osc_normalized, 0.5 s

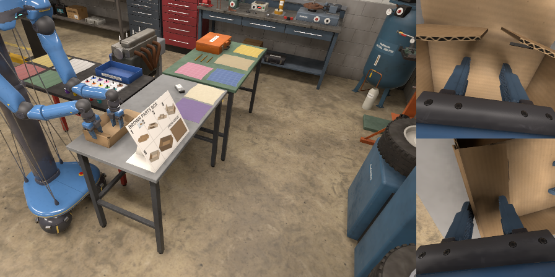R 504 33 67, -1 20 -98, -3 98 20, 44. L 502 210 15, 0 0 -100, 100 3 0, 50. Base. Camera 1580 -881 1093, -29 72 -62, 91 42 6

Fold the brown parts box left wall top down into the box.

[-0.003, 0.016, -0.014, -0.100, -0.007, 0.001, 0.20, 0.000, 0.000, 0.000, 0.000, 0.000, 0.000, -0.07, 0.000, 0.000, 0.000]
